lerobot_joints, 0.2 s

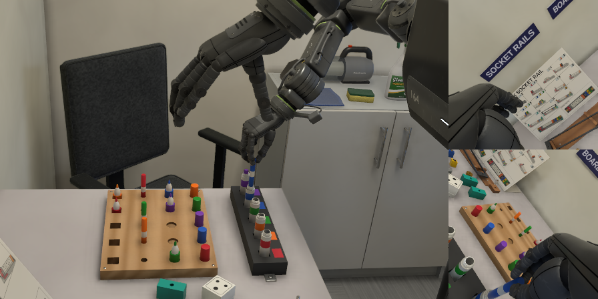R joints 37 86 -78 138 12 -43 67, 363 -268 156, 8 -2 -100, 95 29 7, 5, tips 13 31 104, 21 47 106, 5 50 106, -8 34 54, -18 33 49. L joints -24 132 34 107 101 -54 46, 529 265 486, 0 0 -100, -100 0 0, 81, tips 13 10 103, 18 -89 104, 3 -90 105, -11 -90 102, -24 -88 86. Torso joints 836. Base. Camera 621 836 720, -15 -89 -43, -99 13 7
{"right_j1.pos": 36.5, "right_j2.pos": 86.0, "right_j3.pos": -78.1, "right_j4.pos": 137.7, "right_j5.pos": 12.2, "right_j6.pos": -43.5, "right_j7.pos": 67.1, "right_grip.pos": 6, "right_thumb_x.pos": 12.5, "right_thumb_y.pos": 30.9, "right_thumb_z.pos": 104.3, "right_index_x.pos": 20.6, "right_index_y.pos": 47.2, "right_index_z.pos": 105.6, "right_middle_x.pos": 5.4, "right_middle_y.pos": 49.5, "right_middle_z.pos": 105.5, "right_ring_x.pos": -8.0, "right_ring_y.pos": 33.9, "right_ring_z.pos": 54.2, "right_little_x.pos": -17.5, "right_little_y.pos": 32.9, "right_little_z.pos": 48.9, "left_j1.pos": -23.8, "left_j2.pos": 131.7, "left_j3.pos": 34.2, "left_j4.pos": 107.1, "left_j5.pos": 101.4, "left_j6.pos": -53.8, "left_j7.pos": 45.5, "left_grip.pos": 100, "left_thumb_x.pos": 12.6, "left_thumb_y.pos": 10.3, "left_thumb_z.pos": 103.3, "left_index_x.pos": 17.8, "left_index_y.pos": -89.0, "left_index_z.pos": 104.3, "left_middle_x.pos": 3.4, "left_middle_y.pos": -89.5, "left_middle_z.pos": 105.2, "left_ring_x.pos": -10.6, "left_ring_y.pos": -90.1, "left_ring_z.pos": 102.1, "left_little_x.pos": -23.7, "left_little_y.pos": -87.9, "left_little_z.pos": 85.7, "t1.pos": 836.3, "forward.pos": 0.0, "left.pos": 0.0, "turn_left.pos": 0.0}

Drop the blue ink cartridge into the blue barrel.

{"right_j1.pos": 35.5, "right_j2.pos": 84.8, "right_j3.pos": -78.7, "right_j4.pos": 136.4, "right_j5.pos": 9.7, "right_j6.pos": -43.1, "right_j7.pos": 68.4, "right_grip.pos": 0, "right_thumb_x.pos": 12.6, "right_thumb_y.pos": 34.2, "right_thumb_z.pos": 103.3, "right_index_x.pos": 20.2, "right_index_y.pos": 45.7, "right_index_z.pos": 105.1, "right_middle_x.pos": 5.3, "right_middle_y.pos": 48.1, "right_middle_z.pos": 104.7, "right_ring_x.pos": -8.1, "right_ring_y.pos": 34.0, "right_ring_z.pos": 54.7, "right_little_x.pos": -18.1, "right_little_y.pos": 32.9, "right_little_z.pos": 49.2, "left_j1.pos": -23.8, "left_j2.pos": 131.7, "left_j3.pos": 34.2, "left_j4.pos": 107.0, "left_j5.pos": 101.4, "left_j6.pos": -53.8, "left_j7.pos": 45.5, "left_grip.pos": 100, "left_thumb_x.pos": 12.6, "left_thumb_y.pos": 10.3, "left_thumb_z.pos": 103.3, "left_index_x.pos": 17.8, "left_index_y.pos": -89.0, "left_index_z.pos": 104.3, "left_middle_x.pos": 3.4, "left_middle_y.pos": -89.5, "left_middle_z.pos": 105.2, "left_ring_x.pos": -10.6, "left_ring_y.pos": -90.1, "left_ring_z.pos": 102.1, "left_little_x.pos": -23.7, "left_little_y.pos": -87.9, "left_little_z.pos": 85.7, "t1.pos": 836.2, "forward.pos": 0.0, "left.pos": 0.1, "turn_left.pos": 0.0}
